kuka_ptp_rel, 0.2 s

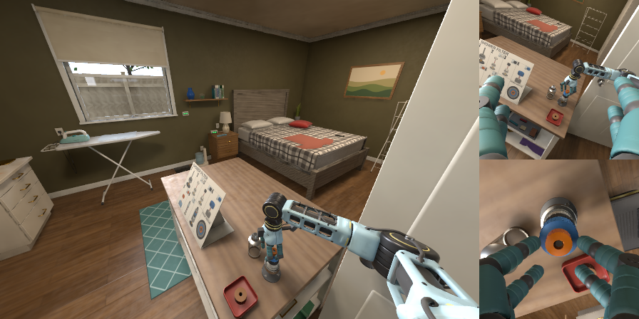R joints 42 60 -50 101 68 -91 -131, 459 -321 940, 0 0 -100, -96 29 0, 37, tips 19 -27 131, 19 27 131, -19 26 130, -19 -26 131. L joints 40 48 17 128 -70 85 -76, 379 183 1380, 41 -87 -27, -83 -48 28, 112, tips 19 66 131, 19 -66 131, -19 -66 131, -19 66 131. Torso joints 782. Base. Camera 137 -40 1516, 82 -39 -42, -43 -90 0

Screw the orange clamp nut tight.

R: PTP_REL {A1 0.04, A2 -0.07, A3 0.01, A4 -0.03, A5 -0.01, A6 -0.09, A7 0.23}
R: GRIP(17.2)
R: SET_thumb({thumb_x 0.0, thumb_y 10.8, thumb_z 0.0})
R: SET_index({index_x 0.0, index_y -11.7, index_z 0.0})
R: SET_middle({middle_x 0.0, middle_y -10.7, middle_z 0.0})
R: SET_ring({ring_x 0.0, ring_y 10.6, ring_z -0.2})
